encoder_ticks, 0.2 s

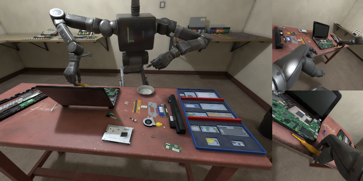R joints 39 107 -61 133 36 -42 81, 355 -440 17, -1 0 -100, 95 -32 -1, 11, tips 15 28 124, 15 64 126, 6 43 74, -10 40 66, -21 39 59. L joints 64 60 -68 125 104 -31 34, 377 39 123, -43 -75 -50, -87 50 0, 47, tips 15 -4 125, 15 -89 126, 6 -43 74, -10 -40 66, -21 -39 60. Torso joints 175. Base. Camera 1098 -164 399, -83 12 -54, 16 99 -2
2497,3267,1351,3559,2452,1567,2973,11,15,28,124,15,64,126,6,43,74,-10,40,66,-21,39,59,2780,2734,1276,3466,3233,1694,2433,47,15,-4,125,15,-89,126,6,-43,74,-10,-40,66,-21,-39,60,175,0,0,2048

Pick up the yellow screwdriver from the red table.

2497,3267,1351,3559,2452,1568,2973,5,15,30,124,15,58,126,6,43,74,-10,40,65,-21,39,59,2780,2734,1276,3466,3233,1694,2433,47,15,-4,125,16,-90,126,6,-44,74,-10,-40,66,-21,-39,59,175,0,0,2048
